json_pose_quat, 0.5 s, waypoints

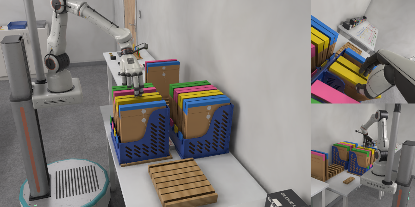R 450 -442 350, 4 -1 -100, -3 -100 1, 36, tips 21 38 177, 34 95 178, 9 96 178, -14 57 91, -30 56 83. Base. Camera 111 -1868 958, 27 87 -42, 96 -30 0
{"arm": {"position": [0.450, -0.442, 0.350], "rotation": [0.006, 1.000, -0.014, 0.019], "gripper": 0.036, "thumb": [0.021, 0.038, 0.177], "index": [0.034, 0.095, 0.178], "middle": [0.009, 0.096, 0.178], "ring": [-0.014, 0.057, 0.091], "little": [-0.030, 0.056, 0.083]}, "base": [0.000, 0.000, 0.000]}

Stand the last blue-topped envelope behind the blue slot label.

{"arm": {"position": [0.451, -0.441, 0.366], "rotation": [0.004, 1.000, -0.014, 0.017], "gripper": 0.037, "index": [0.034, 0.096, 0.178], "ring": [-0.014, 0.057, 0.094], "little": [-0.030, 0.056, 0.084]}}
